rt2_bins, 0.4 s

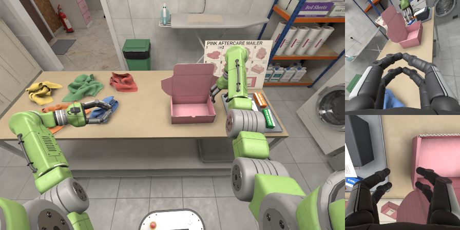R 668 -300 933, 3 0 -100, 1 100 0, 56, tips 18 -34 147, 18 38 148, -18 38 147, -18 -34 146. L 537 253 1021, 47 -81 -34, -81 -24 -53, 0, tips 18 6 146, 18 -7 146, -18 -6 145, -18 7 145. Base. Head -3 52. Camera 112 -4 1509, 62 -4 -79, -6 -100 0

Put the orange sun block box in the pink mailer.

0 115 53 132 127 106 125 145 128 128 128 128 124 127 128 125 127 128 128 128 127 128 129 128 128 128 255 128 128 128 128 128 128 128 128 128 128 128 128 128 128 128 128 128
